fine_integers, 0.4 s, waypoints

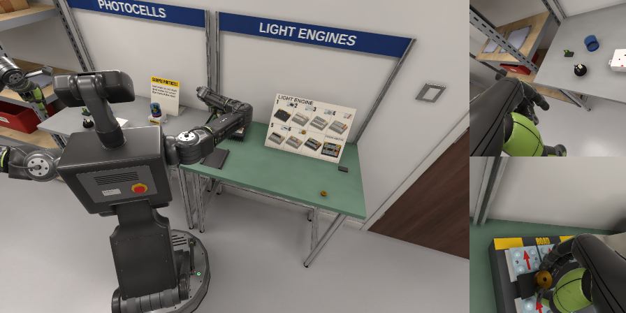R 546 -428 81, 1 1 -100, 35 -94 0, 19, tips 15 32 124, 24 67 125, 6 65 125, -10 40 61, -21 39 55. L 380 332 333, -1 0 -100, -95 -32 1, 36, tips 15 -12 124, 15 -82 125, 6 -43 74, -10 -40 66, -22 -39 59. Base. Camera -562 -219 870, 68 -20 -70, -23 -97 5
54633,-42804,8072,-30886,-5527,-198,1924,1523,3152,12417,2416,6652,12505,628,6500,12498,-970,4004,6107,-2053,3906,5489,37997,33232,33340,25457,-18310,-44,3587,1474,-1164,12430,1492,-8155,12550,624,-4347,7399,-988,-3982,6583,-2151,-3876,5948,0,0,0

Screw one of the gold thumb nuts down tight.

54690,-42965,8058,-30613,7136,-129,534,1670,4486,12013,2309,6099,12363,610,5947,12313,-968,4051,5787,-2054,4001,5212,37997,33232,33340,25457,-18314,-10,3599,1478,-1165,12431,1497,-8140,12549,623,-4394,7424,-993,-3979,6574,-2130,-3875,5960,5,-11,-6
